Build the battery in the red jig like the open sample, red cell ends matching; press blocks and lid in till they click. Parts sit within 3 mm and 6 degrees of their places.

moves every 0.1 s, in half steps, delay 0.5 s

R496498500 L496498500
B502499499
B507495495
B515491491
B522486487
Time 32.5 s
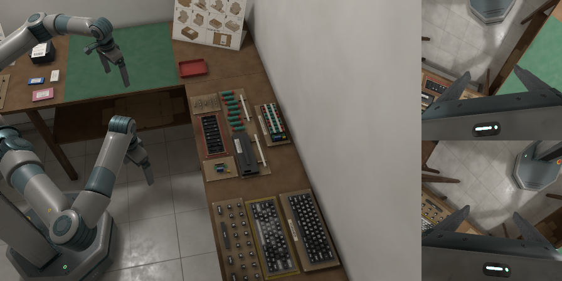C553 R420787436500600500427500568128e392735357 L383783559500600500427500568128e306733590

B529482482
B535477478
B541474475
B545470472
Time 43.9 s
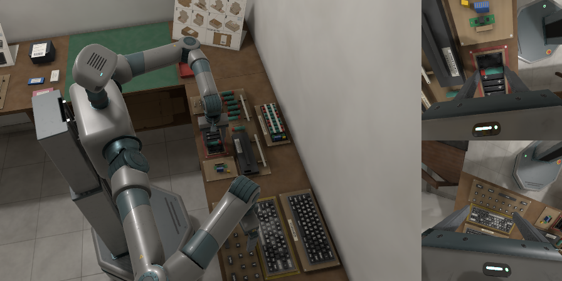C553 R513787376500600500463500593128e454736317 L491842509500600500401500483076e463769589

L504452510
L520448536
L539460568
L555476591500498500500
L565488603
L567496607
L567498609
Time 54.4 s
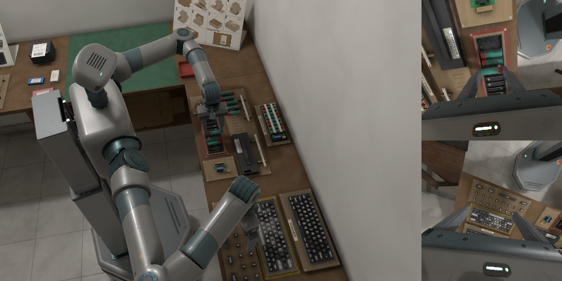C553 R513787376500600500463500593128e454735317 L489838520500600500402500482064e456765599

hold
L498498502500500500512
hold
hold
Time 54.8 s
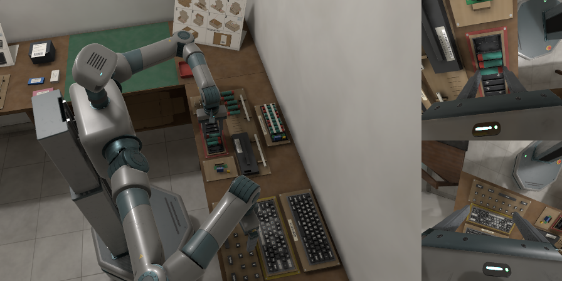C553 R513787376500600500463500593128e454735317 L489842520500600500402500482064e456768598

hold
hold
hold
L500476502
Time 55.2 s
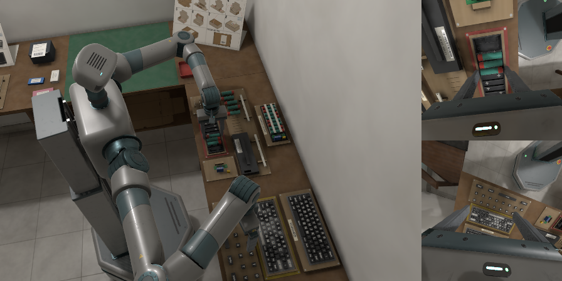C553 R513787376500600500463500593128e454735317 L489842520500600500402500483076e456768598

L504454508
L522448534
L543460562
L559476585
L569488597
L571496601
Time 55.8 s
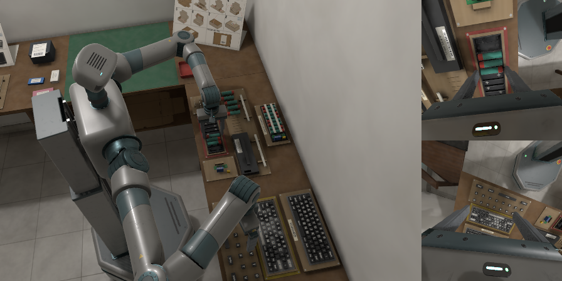C553 R513787376500600500463500593128e454735317 L489841520500600500402500482076e456767598

L573498603500500498500
L571498601
L569500599
L555508581
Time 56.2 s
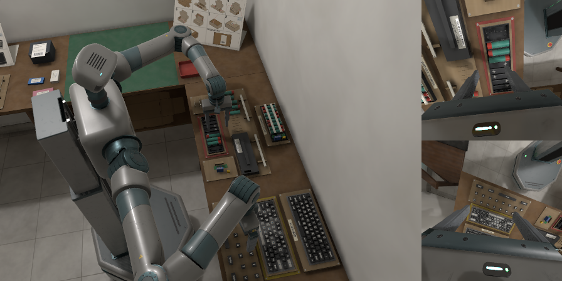C553 R513787376500600500463500593128e454735317 L496835530500600500402500483076e453763602

L541518560
L522520536
L510516518e502502498
hold
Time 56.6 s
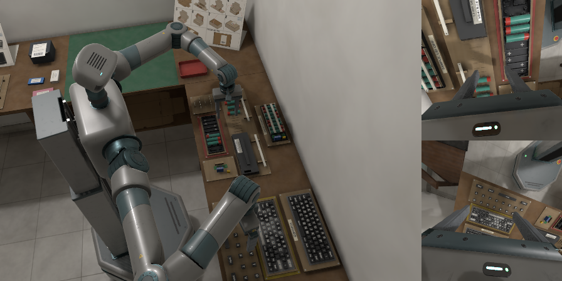C553 R513787376500600500463500593128e454735317 L508835546500600499402500483076e449762607

hold
hold
hold
L498508500
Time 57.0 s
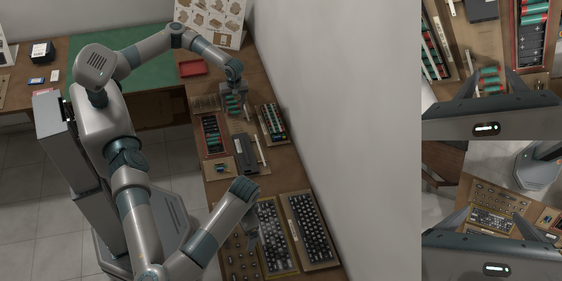C553 R513787376500600500463500593128e454735317 L515837555500600499402500483076e448762608

L498516500
L498522500
L498520500
L498514500
hold
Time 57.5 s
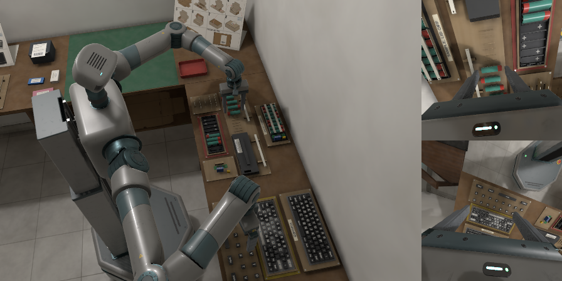C553 R513787376500600500463500593128e454735317 L515838556500600500402500483076e448762608

hold
hold
L498498502500500500476
hold
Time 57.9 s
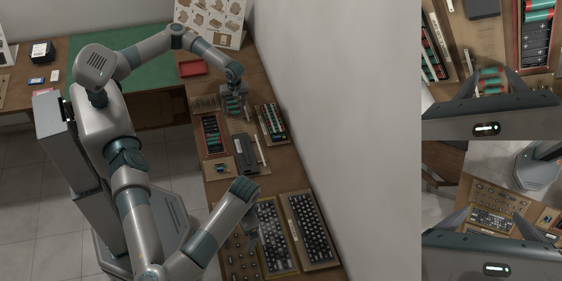C553 R513787376500600500463500593128e454735317 L515841556500600500402500483076e448764607

hold
L498498500
hold
hold
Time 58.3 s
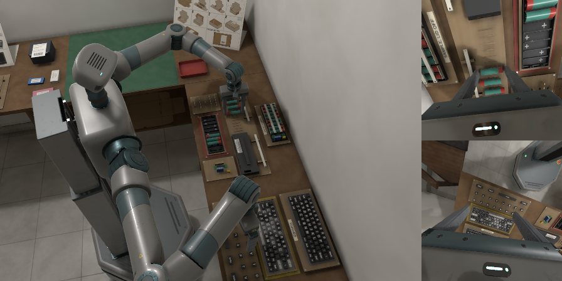C553 R513787376500600500463500593128e454735317 L515842555500600500402500483076e448764607

L496474500
L492452496
L474444474
L449454449
L431470427
L419484415
L415494411
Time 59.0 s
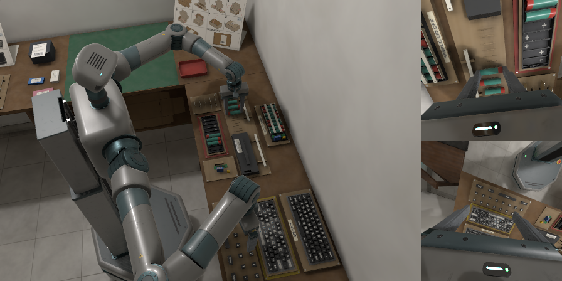C553 R513787376500600500463500593128e454735317 L515842555500600500402500483064e448764607

L413500409
L415502411
L419506415e526506474
L437518435e522514476
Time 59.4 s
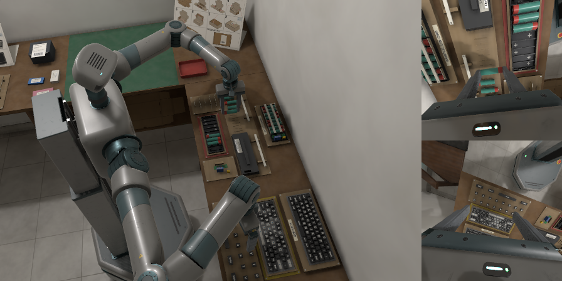C553 R513787376500600500463500593128e454735317 L509834549501600500402501482064e448760608

L460530458
L478538480
L490540492
L494532498
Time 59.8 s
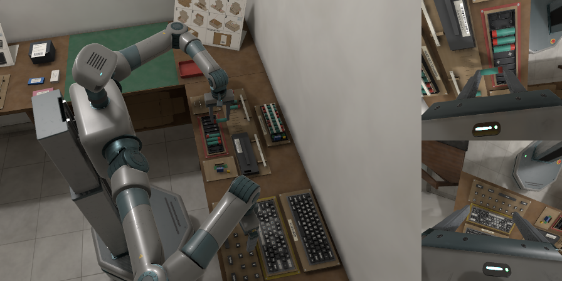C553 R513787376500600500463500593128e454735317 L496834534501600500402501482064e450761606

L498520500
L498510500
hold
hold
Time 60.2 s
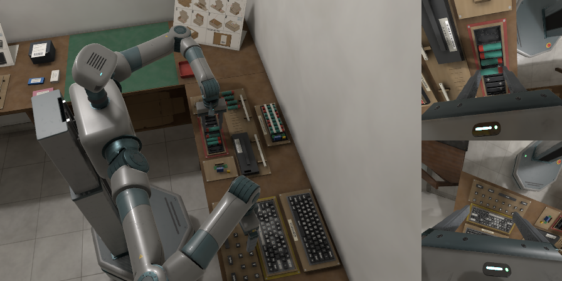C553 R513787376500600500463500593128e454735317 L488838526500600500402500483064e453764603

hold
hold
L498498502500500500512
hold
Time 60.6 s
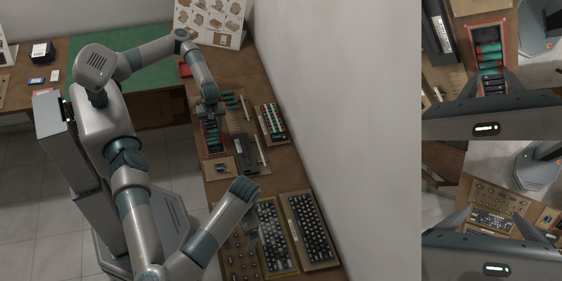C553 R513787376500600500463500593128e454735317 L488842525500600500402500482064e452767602

hold
hold
hold
hold
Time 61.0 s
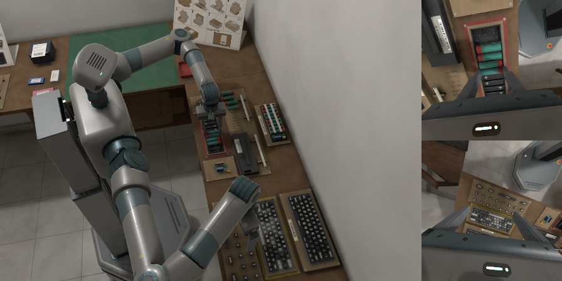C553 R513787376500600500463500593128e454735317 L488843525500600500402500483066e452767602

L498472502
L502448510
L522442536
L545454567
L563474593
R498498502 L573486607
L575494613
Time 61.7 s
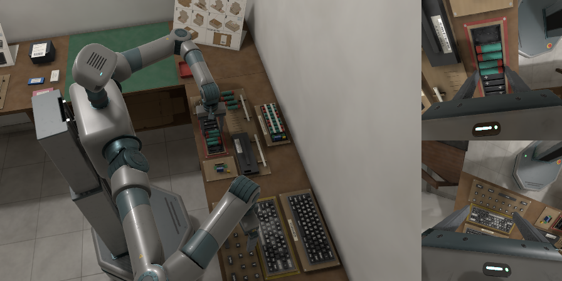C553 R513787376500600500463500593128e454735317 L488842525500600500402500483076e452767602

L577498613500502498500
L575500613
L573500609
L561508591
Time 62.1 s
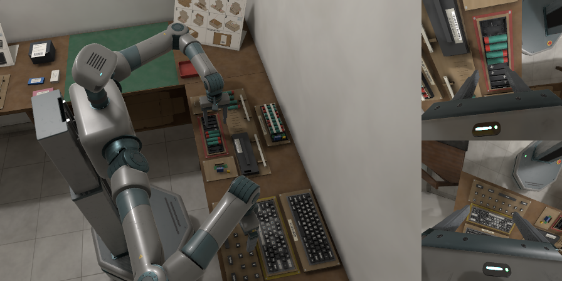C553 R513787376500600500463500593128e454735317 L494834534500600500402500483076e449762606

L545518567
L526520540
L512516520
hold
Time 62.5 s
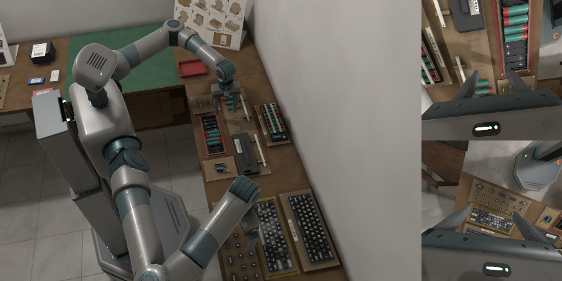C553 R513787376500600500463500593128e454735317 L507834551500600499401500483076e445760610

Le506496496
hold
hold
hold
